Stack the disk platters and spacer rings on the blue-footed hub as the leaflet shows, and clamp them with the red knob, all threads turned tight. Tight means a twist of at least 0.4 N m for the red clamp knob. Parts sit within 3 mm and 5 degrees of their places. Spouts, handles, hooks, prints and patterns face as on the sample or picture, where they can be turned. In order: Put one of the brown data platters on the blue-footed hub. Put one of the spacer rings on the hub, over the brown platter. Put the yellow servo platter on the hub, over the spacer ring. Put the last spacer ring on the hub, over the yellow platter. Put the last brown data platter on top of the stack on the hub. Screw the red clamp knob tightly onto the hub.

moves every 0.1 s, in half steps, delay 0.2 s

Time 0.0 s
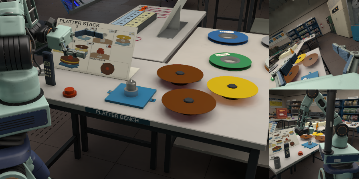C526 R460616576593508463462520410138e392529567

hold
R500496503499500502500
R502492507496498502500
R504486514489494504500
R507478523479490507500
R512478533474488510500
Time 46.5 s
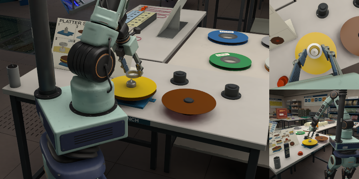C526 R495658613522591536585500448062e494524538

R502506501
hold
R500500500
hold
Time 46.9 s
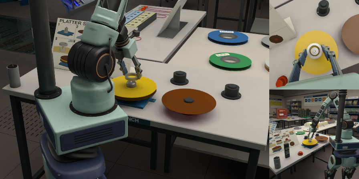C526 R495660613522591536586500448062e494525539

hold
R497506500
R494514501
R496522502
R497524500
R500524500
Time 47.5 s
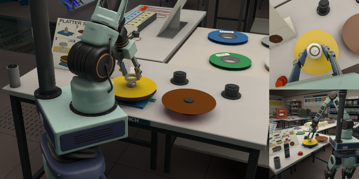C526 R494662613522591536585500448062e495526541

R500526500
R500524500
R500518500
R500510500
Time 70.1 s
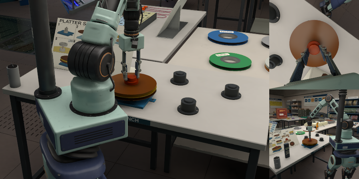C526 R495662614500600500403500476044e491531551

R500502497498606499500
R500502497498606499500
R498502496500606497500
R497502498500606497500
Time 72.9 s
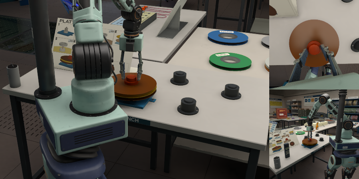C526 R495663613500600500600500504057e461534558

R500500500500396500500
R502500501502396501500
R502500501500394503500
R500500500499394502500
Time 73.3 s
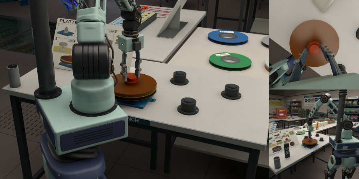C526 R495663614501600500567500574057e468531556

R500500500500394500500
R500498500500394500500
R500498500500394500500
R500500500499394502500
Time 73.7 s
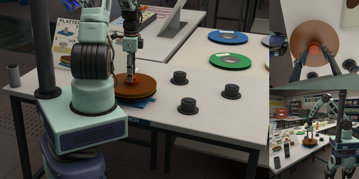C526 R495663614501600500494500600057e475530554

R500502500499394502500
R500500500499394502500
R500500500499394502500
R500500500500394503500
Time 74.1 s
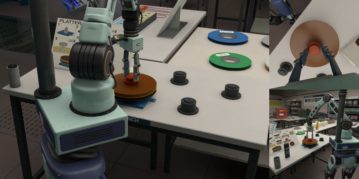C526 R495663614501600500425501566057e482530553

R500500500502394501500
R500500500500394500500
R500500500499394502500
R500500500499394502500
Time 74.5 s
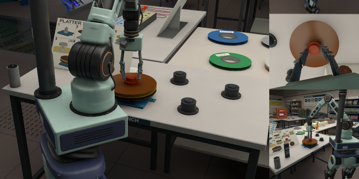C526 R495662614500600500400500492057e490531551

R501500498500394500500
R500500500500394500500
R500500500499394502500
R500502500499394502500
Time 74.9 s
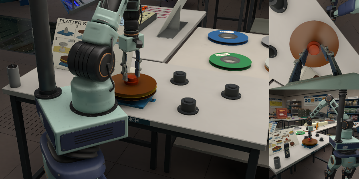C526 R495662614501600500436500423057e497533549

R500502500499394502500
R500500500499394502500
R500500500499394502500
R500500500500394500500
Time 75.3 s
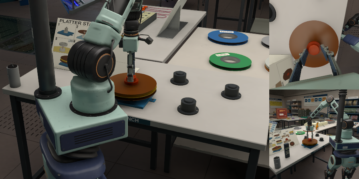C526 R495662614500600500510499401057e505536548

R500500500500394500500
R500500500499394502500
R500500500499394502500
R500500500499398502500
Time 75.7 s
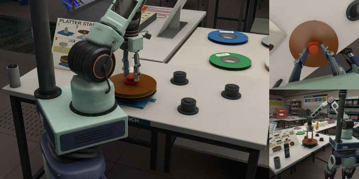C526 R495662614501600500578499438057e513540546

R500500500499412502500
R500500500499432502500
R500500500500462500500
R500500500500486500500
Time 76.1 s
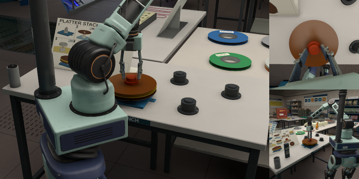C526 R495662614501600500600499503057e519544545

R500500500
hold
R500500500500506500473
R500500500500528500500
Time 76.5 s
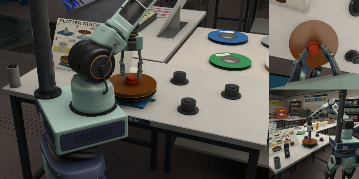C526 R495662614501600500599499514057e519545545

R500500500500554500500
R500500500501580498500
R500500500501598498500
R500500500501604498500
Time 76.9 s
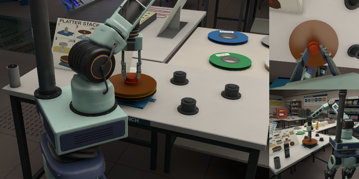C526 R495662614500600499599500486044e516542545

R500500500501606498500
R500500500501606498500
R500500500500606497500
R500500500500608497500
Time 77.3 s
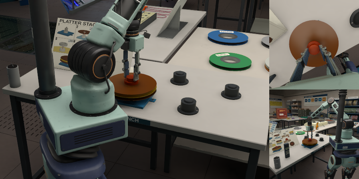C526 R495662614500600500561500421044e509537547

R500500500500606497500
R501500498498606499500
R501502498500606500500
R500502497500606497500
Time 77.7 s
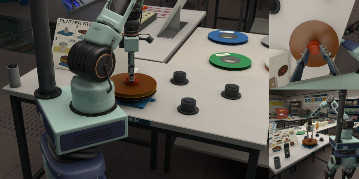C526 R495662614500600500486500401044e501534548

R500502497500606497500
R500502497500606497500
R500502497501606498500
R500502497501606498500
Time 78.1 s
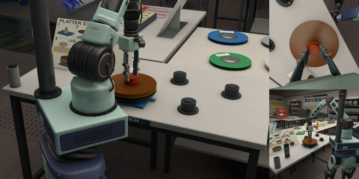C526 R495662614500600500419500441044e493532550

R500502497500606497500
R500502497498608499500
R500502497498606499500
R498502496500606497500
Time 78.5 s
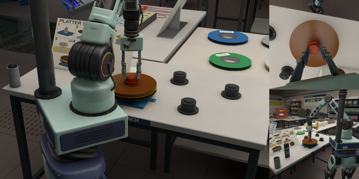C526 R495662614500600500401500516044e486531552

R497502498500606497500
R497502498498606499500
R497502498498606499500
R497502498498608499500
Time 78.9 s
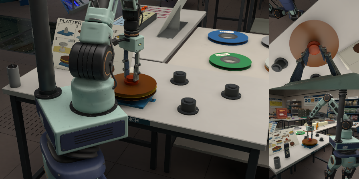C526 R495663614500600501442500582044e479530553

R497502498498608499500
R497502498497606500500
R498502499499604502500e460508512
R498502499500606500500
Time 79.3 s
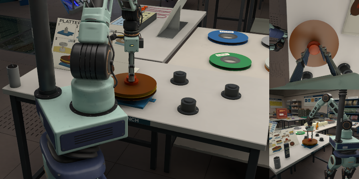C526 R496663614501600500519499598044e472531555

R498502499498606499500
R498502499498606499500
R498502499498606499500
R498502499498606499500
